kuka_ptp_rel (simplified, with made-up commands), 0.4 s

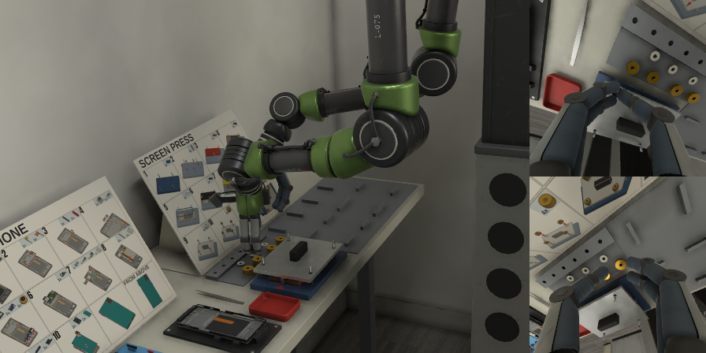R joints -15 -1 82 34 -56 121, 467 -62 895, -1 0 -100, -48 -88 0, 24, tips 0 -21 146, 12 20 146, -12 19 147. L joints -6 -10 89 40 -65 104, 408 122 885, 0 0 -100, 35 -94 0, 0, tips 0 8 145, 12 -6 147, -12 -8 146. Torso joints 843. Base. Camera -354 1346 1599, 47 -80 -36, -87 -48 -8

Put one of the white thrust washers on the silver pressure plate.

R: PTP_REL {A1 0.00, A2 -0.04, A3 0.07, A4 0.00, A5 -0.01, A6 0.00}
R: GRIP(23.5)
L: PTP_REL {A1 -0.54, A2 -1.27, A3 1.15, A4 -0.06, A5 0.45, A6 0.36}
